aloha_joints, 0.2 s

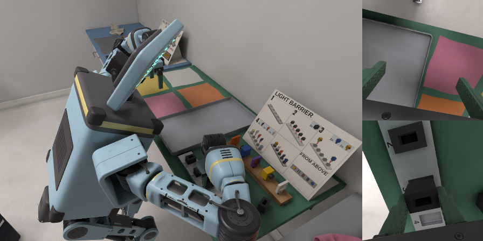R joints 128 65 -100 137 -90 86 -18, 365 -260 61, -1 -1 -100, 100 -1 -1, 44. L joints 144 55 -72 126 -56 110 -101, 346 236 284, 1 0 -100, 1 100 0, 110. Torso joints 347. Base. Camera 4 -721 830, 35 70 -62, 89 -45 0
[2.517, 0.965, -1.254, 2.199, -0.980, 1.920, -1.769, 1.00, 2.238, 1.127, -1.741, 2.388, -1.574, 1.503, -0.309, 0.40, 0.347, 0.000, 0.000, 0.000]

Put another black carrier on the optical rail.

[2.517, 0.965, -1.254, 2.199, -0.980, 1.920, -1.769, 1.00, 2.225, 1.124, -1.747, 2.387, -1.590, 1.495, -0.306, 0.34, 0.347, 0.000, 0.000, 0.000]
